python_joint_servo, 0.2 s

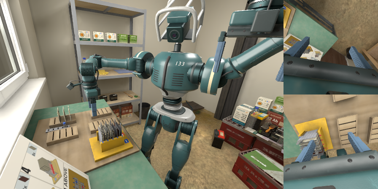R joints 92 58 -90 111 -88 91 75, 427 -257 1027, -1 0 -100, -39 -92 0, 90. L joints -12 134 37 96 136 -101 30, 372 309 1306, 0 0 -100, 0 100 0, 110. Torso joints 452. Base. Camera 755 288 1350, -76 -54 -36, -59 80 5
right.servo_j([1.598, 1.020, -1.577, 1.932, -1.544, 1.586, 1.317])
right.gripper.move(0.090)
left.servo_j([-0.204, 2.346, 0.641, 1.671, 2.375, -1.757, 0.521])
left.gripper.move(0.110)
torso.move(0.452)
base.move(0.000, 0.000, 0.000)

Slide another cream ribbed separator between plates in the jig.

right.servo_j([1.588, 1.124, -1.565, 1.824, -1.548, 1.603, 1.107])
